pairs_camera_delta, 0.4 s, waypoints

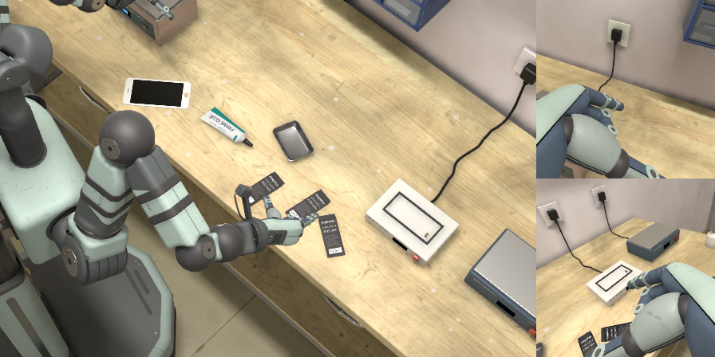R 44 58 1713, 15 -44 88, 94 33 1, 61, tips 13 -11 103, 13 89 104, 5 37 63, -9 33 56. L -205 -386 1921, 80 39 46, -6 82 -57, 60, tips 13 10 103, 13 -88 104, 5 -37 63, -8 -34 56. Camera 1794, 3 -46 -89

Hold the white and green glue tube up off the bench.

R: position x=+1 y=+0 z=+0 grip=-1 thumb thumb_x=+0 thumb_y=+0 thumb_z=+0 index index_x=+0 index_y=+0 index_z=+0 middle middle_x=+0 middle_y=+0 middle_z=-1 ring ring_x=+0 ring_y=+0 ring_z=-1 | L: position x=+31 y=+67 z=+33 rotation rx=+9.4 ry=-9.7 rz=+18.0 grip=-23 thumb thumb_x=+0 thumb_y=-16 thumb_z=-10 index index_x=+0 index_y=+16 index_z=-10 middle middle_x=+0 middle_y=+0 middle_z=+0 ring ring_x=+0 ring_y=+1 ring_z=+0
